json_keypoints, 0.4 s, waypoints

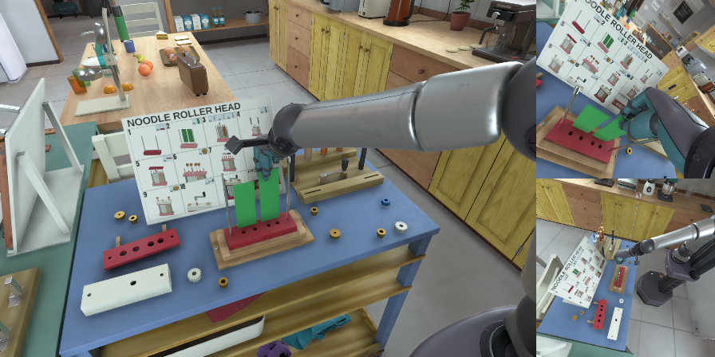R 568 253 195, 12 1 -99, 99 -3 12, 0, tips 15 41 124, 24 53 126, 6 54 125, -9 40 61, -20 38 54. Base. Camera -2 435 645, 75 -25 -61, -34 -94 -3
{"arm": {"points": [553.5, 251.9, 314.4, 557.9, 253.7, 194.1, 577.7, 253.2, 196.4], "thumb": [14.8, 40.5, 124.1], "index": [23.9, 52.5, 126.0], "middle": [5.7, 53.5, 124.7], "ring": [-9.4, 40.1, 61.0], "little": [-20.1, 38.0, 54.2]}, "base": [0.0, 0.0, 0.000]}

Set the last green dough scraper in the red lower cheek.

{"arm": {"points": [554.4, 251.6, 303.5, 558.6, 253.3, 183.2, 578.8, 252.8, 185.6], "thumb": [21.1, 80.9, 99.4], "index": [17.5, 30.1, 114.9], "middle": [4.1, 35.5, 113.8], "ring": [-9.6, 40.3, 61.8], "little": [-19.8, 38.5, 54.4]}}
